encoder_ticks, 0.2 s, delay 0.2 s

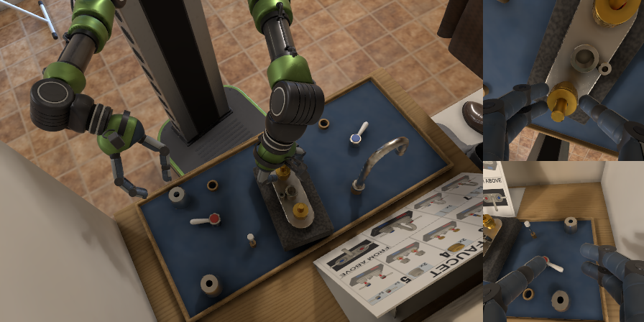R joints 43 -21 122 60 -91 41, 439 -336 210, 76 -7 -65, -10 -100 0, 38, tips 0 -28 145, 12 27 146, -12 27 147. L joints -30 28 62 28 -75 116, 557 -97 103, 0 14 -99, -1 -99 -14, 34, tips 0 26 146, 12 -25 146, -12 -24 147. Torso joints 804. Base. Camera 833 -324 914, -40 19 -90, 63 76 -12
2537,1815,3440,2732,1007,2517,38,0,-28,145,12,27,146,-12,27,147,1703,2368,2752,2371,1194,3367,34,0,26,146,12,-25,146,-12,-24,147,804,0,0,2048

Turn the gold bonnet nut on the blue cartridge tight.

2537,1815,3440,2732,1007,2517,38,0,-28,145,12,27,146,-12,27,147,1702,2362,2762,2368,1199,3373,28,0,22,146,12,-21,146,-12,-20,147,804,0,0,2048
